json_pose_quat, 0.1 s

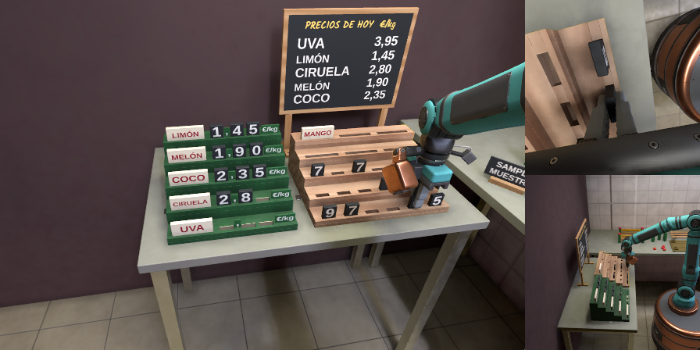R 574 62 -3, -1 -1 -100, -91 -42 1, 10. Camera -169 280 526, 80 20 -57, 25 -97 2
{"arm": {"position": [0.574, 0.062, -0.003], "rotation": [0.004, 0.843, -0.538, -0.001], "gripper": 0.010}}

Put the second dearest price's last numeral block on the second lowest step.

{"arm": {"position": [0.571, 0.073, 0.024], "gripper": 0.000}}
